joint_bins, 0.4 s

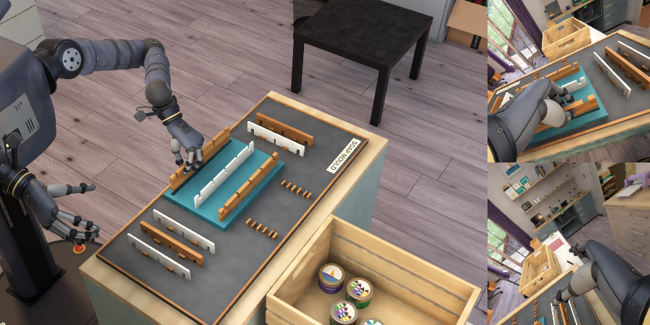R joints 76 55 -57 140 -145 87 -35, 516 -138 325, 63 66 -41, 71 -71 -6, 96, tips 15 -12 123, 21 106 124, 4 106 125, -13 107 122, -28 104 102. L joints 17 65 -21 134 47 -68 56, 459 242 85, 7 -25 -96, -100 -2 -7, 4, tips 13 -35 124, 25 -53 125, 1 -54 124, -10 -43 56, -22 -42 51. Torso joints 684. Camera 1234 -667 1273, -38 60 -70, 85 53 -1

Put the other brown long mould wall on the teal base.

128 128 128 128 128 128 128 255 128 128 128 128 128 128 128 128 128 128 128 128 128 128 128 134 119 121 131 113 108 142 0 128 128 128 128 129 128 128 128 128 128 128 128 128 128 128 128
